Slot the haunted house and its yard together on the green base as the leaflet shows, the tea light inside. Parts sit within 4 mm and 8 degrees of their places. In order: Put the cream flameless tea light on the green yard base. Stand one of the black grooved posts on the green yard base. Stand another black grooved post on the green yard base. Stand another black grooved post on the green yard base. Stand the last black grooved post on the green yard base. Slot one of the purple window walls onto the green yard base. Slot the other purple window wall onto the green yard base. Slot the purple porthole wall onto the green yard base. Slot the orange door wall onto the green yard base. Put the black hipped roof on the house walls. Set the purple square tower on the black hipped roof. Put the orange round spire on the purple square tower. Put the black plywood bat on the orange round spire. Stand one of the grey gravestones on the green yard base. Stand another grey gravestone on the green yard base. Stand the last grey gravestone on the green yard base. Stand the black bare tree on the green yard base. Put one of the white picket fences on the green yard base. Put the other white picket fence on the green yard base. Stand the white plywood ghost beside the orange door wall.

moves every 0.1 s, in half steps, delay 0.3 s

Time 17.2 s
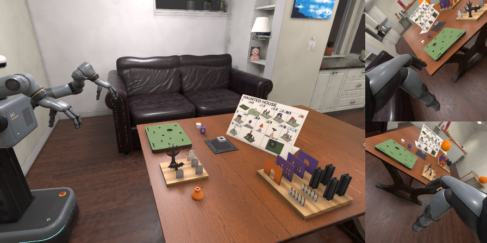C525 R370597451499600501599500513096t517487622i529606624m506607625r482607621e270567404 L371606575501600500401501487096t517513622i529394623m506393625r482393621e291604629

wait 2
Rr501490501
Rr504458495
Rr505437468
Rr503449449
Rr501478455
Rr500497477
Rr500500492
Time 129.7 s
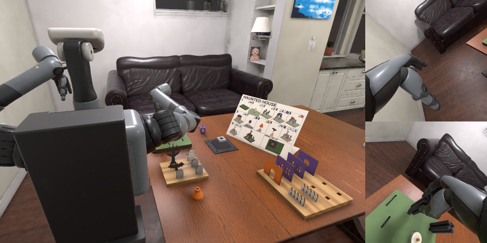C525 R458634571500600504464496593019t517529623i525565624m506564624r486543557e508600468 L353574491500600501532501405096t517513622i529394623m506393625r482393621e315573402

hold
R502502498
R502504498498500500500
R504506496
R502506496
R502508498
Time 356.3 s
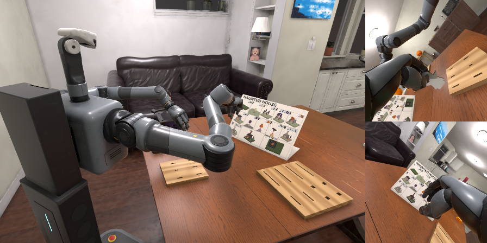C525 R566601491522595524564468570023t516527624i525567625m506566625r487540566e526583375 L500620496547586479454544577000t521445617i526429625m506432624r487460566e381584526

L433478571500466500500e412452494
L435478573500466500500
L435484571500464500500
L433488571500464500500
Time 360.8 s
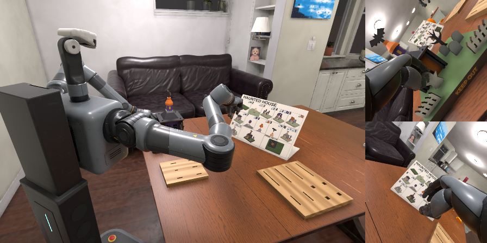C525 R566601491522595524564468570023t516527624i525567625m506566625r487540566e526583375 L447645555536589527407537499000t521445617i526429625m506432624r487460566e353544522

hold
hold
Lt496513506i500499500m500497500
Li500497499m500497499
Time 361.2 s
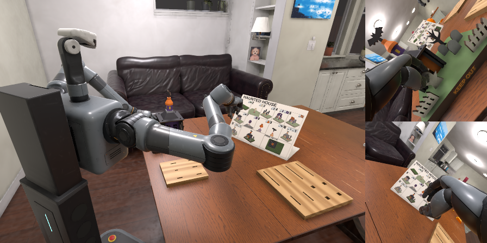C525 R566601491522595524564468570023t516527624i525567625m506566625r487540566e526583375 L448646555536589527407537499000t521445617i526429625m506432624r487460566e354545522

Lt497514505m500497499
Lt499509502i500499500m500497500
Lt500506501i500501500m500498501
Lt500506500i500502500m500499501
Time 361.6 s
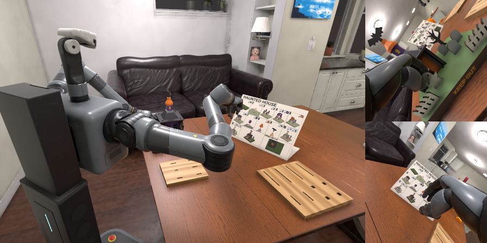C525 R566601491522595524564468570023t516527624i525567625m506566625r487540566e526583375 L448646554536589527407537499011t518455622i526427624m506430624r487460566e354545522

Lt499506500
Lt499507500
hold
hold
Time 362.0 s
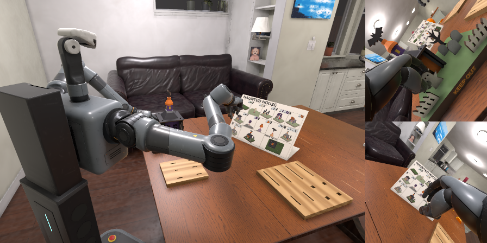C525 R566601491522595524564468570023t516527624i525567625m506566625r487540566e526583375 L448646554536589527407537499020t518464623i526427624m506428624r487460566e354545522

hold
L500486500
L500470500
L498452500
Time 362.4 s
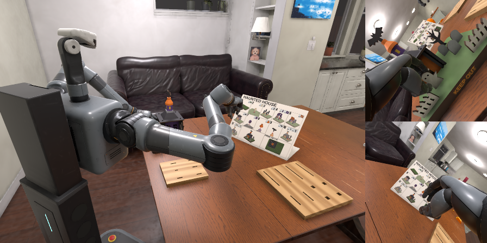C525 R566601491522595524564468570023t516527624i525567625m506566625r487540566e526583375 L448646554536589527407537499026t517470623i526428624m506428624r487460566e354545522

L498436502
L492426508
L483422513
L475432521
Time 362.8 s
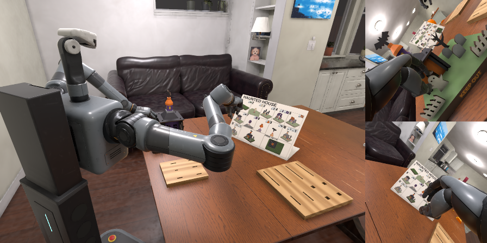C525 R566601491522595524564468570023t516527624i525567625m506566625r487540566e526583375 L447638555536589527407538499026t517470623i526428624m506428624r487460566e352541520

L471448525
L471466525
L475478521
L485488513500498500500
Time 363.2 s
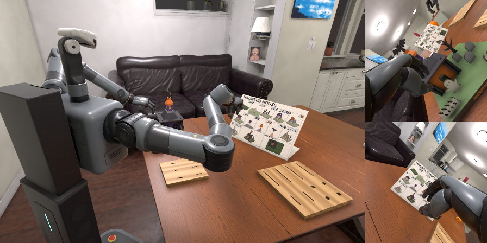C525 R566601491522595524564468570023t516527624i525567625m506566625r487540566e526583375 L443623558536589527407538499026t517470623i526428624m506428624r487460566e342535515

hold
hold
hold
hold
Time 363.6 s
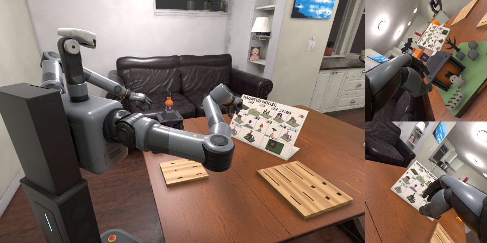C525 R566601492522595524564468570023t516527624i525567625m506566625r487540566e526583375 L439619561536589527407538499026t517470623i526428624m506428624r487460566e333539513

hold
hold
hold
hold
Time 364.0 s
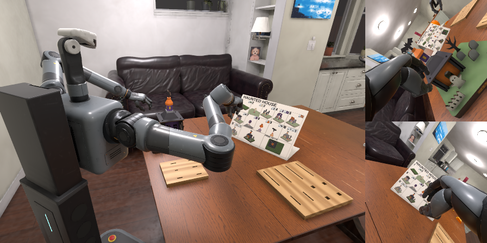C525 R566601491522595524564468570023t516527624i525567625m506566625r487540566e526583375 L439619561536589527407537498026t517470623i526428624m506428624r487460566e333539513

hold
hold
hold
hold
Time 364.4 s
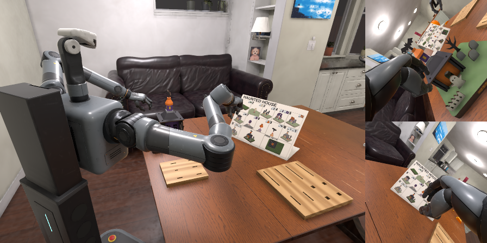C525 R566601491522595524564468570023t516527624i525567625m506566625r487540566e526583375 L439619561536589527407537498026t517470623i526428624m506428624r487460566e333539513

hold
hold
hold
hold
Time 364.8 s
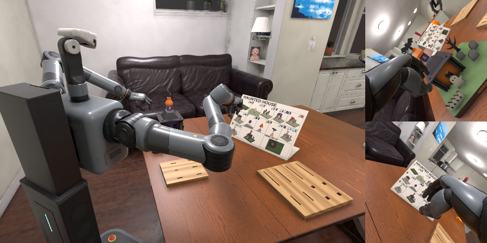C525 R566601491522595524564468570023t516527624i525567625m506566625r487540566e526583375 L439619561536589527407537498026t517470623i526428624m506428624r487460566e333539513

done
